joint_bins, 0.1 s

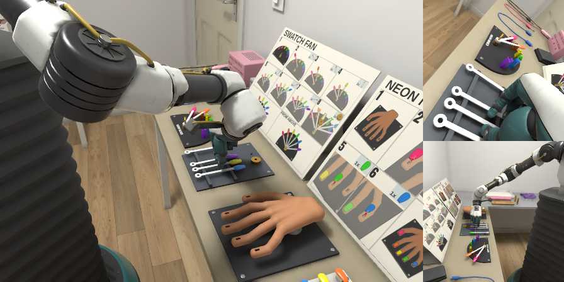R joints -17 59 87 101 -51 -71, 321 -457 812, 4 5 -100, 67 74 6, 4, tips 15 33 124, 15 60 126, 7 43 74, -10 40 66, -22 39 59. Torso joints 430. Base. Camera -253 -819 1299, 70 47 -54, 56 -83 0

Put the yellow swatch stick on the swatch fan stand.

129 126 126 127 127 127 10 128 128 128 128 128 128 128 128 128 128 128 128 128 128 128 128 128 128 128
